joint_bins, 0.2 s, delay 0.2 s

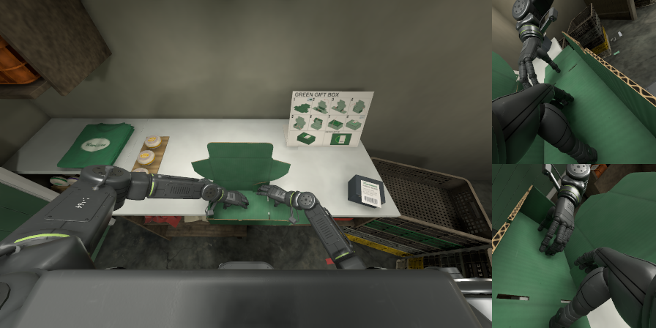R joints -3 18 -17 86 74 -45 -74, 422 -95 854, 19 31 -93, 48 80 37, 81, tips 13 -11 103, 18 89 104, 3 90 105, -11 90 102, -23 87 86. L joints 59 30 -115 83 96 -16 -47, 391 49 833, 1 -1 -100, -7 100 -1, 81, tips 13 6 103, 18 -89 104, 3 -91 104, -10 -90 102, -24 -88 86. Torso joints 904. Base. Head 0 55. Camera 121 1 1563, 57 0 -82, 0 -100 0

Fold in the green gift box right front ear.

120 150 132 143 133 115 128 255 128 128 128 128 128 128 128 128 128 128 128 128 128 128 128 128 128 128 128 128 128 128 255 128 128 128 128 128 128 128 128 128 128 128 128 128 128 128 128 128 128 128 128 128
